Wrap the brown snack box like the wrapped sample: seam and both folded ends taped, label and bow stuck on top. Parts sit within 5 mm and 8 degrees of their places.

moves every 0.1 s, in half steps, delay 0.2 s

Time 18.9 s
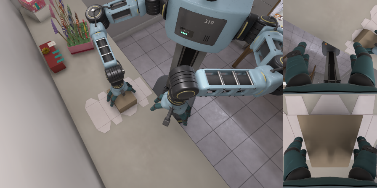C564 R473695346500600500583500556112t519426627i519573627m481573627r481427627e452628418 L530641303501600500411500545112t519566631i519434631m481434631r481566631e605598315

R501478502
R502456501
R502432501
R502430501
R502450501
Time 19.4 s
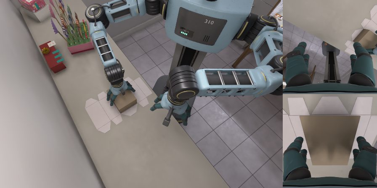C564 R473692346500600500583500556112t519428627i519573627m481572627r481428628e451627419 L530641303501600500411500545112t519566631i519434631m481434631r481566631e605598315

hold
R504492501
hold
hold
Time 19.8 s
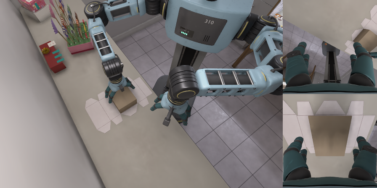C564 R473683346500600500583500556112t519428627i519573627m481572627r481428628e451624419 L530641303501600500411500545112t519566631i519434631m481434631r481566631e605598315

hold
Rt500501501i500498501m500499501r500501501
Rt500503502i500496502m500498502r500503502
Rt500505503i500495503m500496503r500505503
Rt500505503i500495503m500495503r500505503
Ri500496502
hold
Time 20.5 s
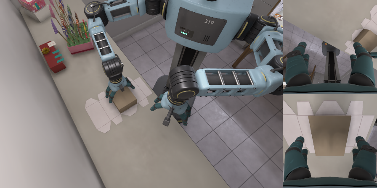C564 R473683346500600500583500556112t519430629i519570629m481570629r481430629e451624419 L530641303501600500411500545112t519566631i519434631m481434631r481566631e605598315

hold
Rr500501500
R502494501t500506500i500493501m500494501r500507500
R501472490t500512500i500487500m500488500r500512500
R501448475m500488500
R504438445t500511499i500489499m500490499r500510499
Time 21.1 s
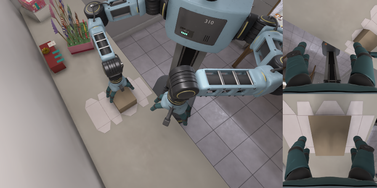C564 R473683346500600500583500556112t519435631i519565631m481566631r481435632e451624419 L530641303501600500411500545112t519566631i519434631m481434631r481566631e605598315

R508448417t500511500i500489500m500489500r500510500
R510476388t500511497i500488495m500489498r500511499
R509512371t500512489i500487489m500488493r500511493
R508548369t500515484i500484484m500487487r500511488
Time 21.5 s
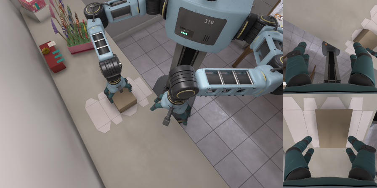C564 R473675339500600500583500556085t519450631i519551631m481552631r481448631e453622412 L530641303501600500411501545112t519566631i519434631m481434631r481566631e605598315

R505576378t500515484i500485484m500484483r500517482
R502594402t500507492i500491491m500487486r500514485
R496604428t500505495i500495495m500495494r500506494
R494604458i500497497m500496495r500504495
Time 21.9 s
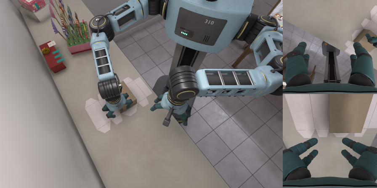C564 R474680318501600502583498556049t519468617i519533618m481536621r481463622e462624393 L530641303501600500411500545112t519566631i519434631m481434631r481566631e605598315

R489594480t500503499i500497499m500499500r500501500
R491566495t500501499i500499498m500498497r500502497
Rt500502499i500497499m500496499r500504499
Rt500500499i500500499m500499498r500501498
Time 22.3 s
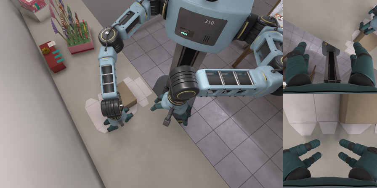C564 R473696308501600501583499556039t519472612i519528612m481528613r481471613e471630384 L530641303501600500411500545112t519566631i519434631m481434631r481566631e605598315

R501504502498500501500
Ri500501500
Rm500501500
hold
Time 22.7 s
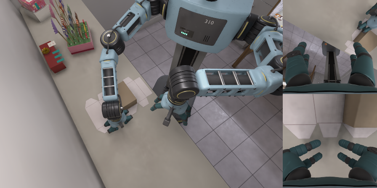C564 R472701308500600500583500556037t519473611i519526611m481527611r481473612e471632383 L530641303501600500411500545112t519566631i519434631m481434631r481566631e605598315

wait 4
R501524504
R501548504
R503556505
R503546503m500499500r500501500
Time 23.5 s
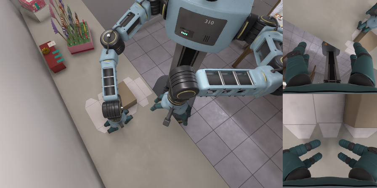C564 R472702308500600500583500556038t519473611i519527611m481527611r481473611e471633384 L530641303501600500411500545112t519566631i519434631m481434631r481566631e605598315

R501528502t500502499i500496499m500496499r500504499
R501514502t500501499i500499499m500499499r500501499
Rt500503499i500496498m500496498r500504498
Rt500506497i500492496m500492496r500508496
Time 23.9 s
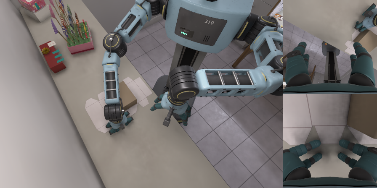C564 R472709308500600500583500556037t519473611i519526611m481526611r481474611e474636383 L530641303501600500411500545112t519566631i519434631m481434631r481566631e605598315

R499504502499500502500t500508496i500489494m500489494r500511494
R501496504492500514500t500507496i500490494m500490494r500510494
R501488504482500526500t500508496i500488494m500493496r500507496
R505482506475500536500
